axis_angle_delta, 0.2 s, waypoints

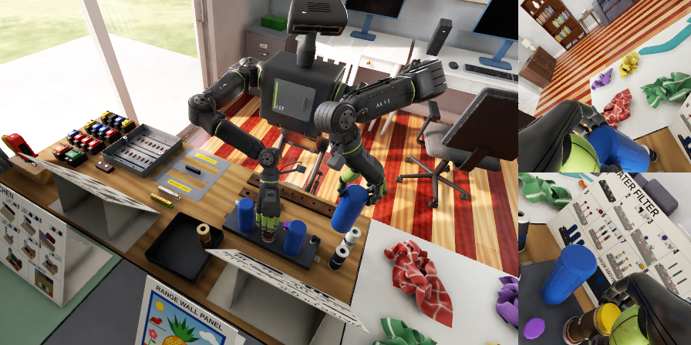R 489 114 142, 0 -1 -100, 88 48 0, 37, tips 15 19 124, 21 71 125, 4 71 125, -12 71 122, -28 73 109. L 488 320 400, 0 -1 -100, 18 -98 1, 51, tips 15 -15 124, 21 -81 125, 4 -82 125, -12 -74 121, -28 -77 109. Base. Camera 964 266 891, -63 -28 -72, -45 89 5

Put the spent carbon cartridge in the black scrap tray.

right position: 0.0 0.0 0.0; gripper: 2.2; thumb: 0.0 0.7 -0.1; index: 0.0 -0.3 -0.1; middle: 0.0 -0.1 -0.1; ring: 0.0 -0.3 0.0; little: 0.1 -0.4 0.0
left position: 0.0 0.0 0.0; gripper: 3.7; thumb: 0.2 -3.9 -1.2; index: -0.1 2.2 -0.4; middle: 0.2 1.4 -0.3; ring: 0.0 0.2 -0.1; little: 0.0 0.0 0.0
base: 0.0 0.0 0.0
